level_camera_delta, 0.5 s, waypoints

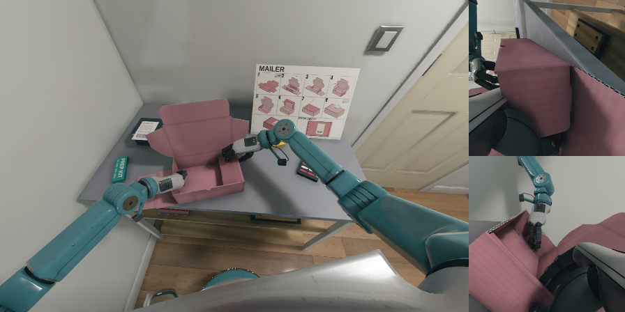R -1 518 396, -35 93 14, -93 -34 -10, 32, tips 15 24 124, 21 72 125, 4 72 124. L -221 561 346, -15 67 73, -98 0 -21, 0, tips 13 -39 124, 20 -50 125, 3 -51 123. Base. Camera 581, 0 78 62, 100 0 0

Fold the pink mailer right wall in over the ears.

R499511501501500481493t501504500i500496499m500498500 L498513501500500501500t508464480i498525486m502511495 B500500500
